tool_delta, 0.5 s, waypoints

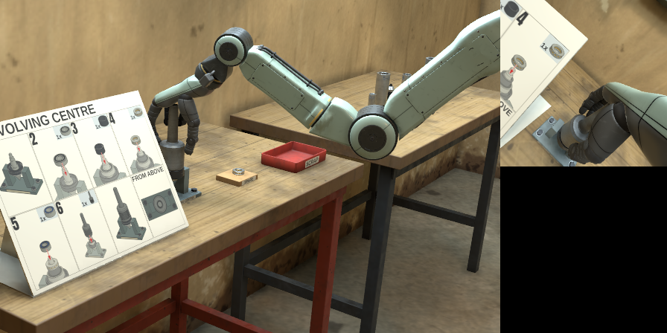R -134 547 1757, -1 100 -1, -92 0 40, 63, tips 19 15 149, 31 97 150, 8 97 150, -13 49 80. Camera 1500, 2 32 95, 100 -7 0

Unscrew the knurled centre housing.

R501499501499498591490t500505500i499495500m500494500r499499499
